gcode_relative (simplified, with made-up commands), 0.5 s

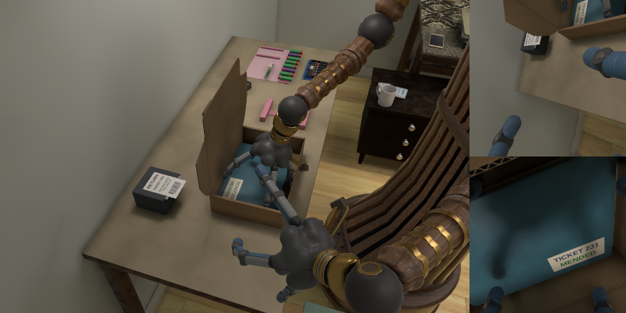R 622 112 857, 31 4 -95, 94 13 31, 195, tips 0 -107 180, 110 0 179, 0 110 179, -110 0 179. L 629 477 1098, 47 -71 -53, -87 -47 -14, 115, tips 0 68 179, 140 0 163, 0 -67 179, -146 0 157. Base. Camera 692 925 1776, 0 -71 -71, -100 1 -1

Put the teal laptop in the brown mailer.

T1 G91 G1 X-5.1 Y5.1 Z-11.2 A-0.8 B6.7 C-0.3 S195.4
T1 M100 (thumb) 0.0 -3.6 -1.3
T2 G91 G1 X0.0 Y0.0 Z0.0 A0.0 B0.0 C0.0 S115.1
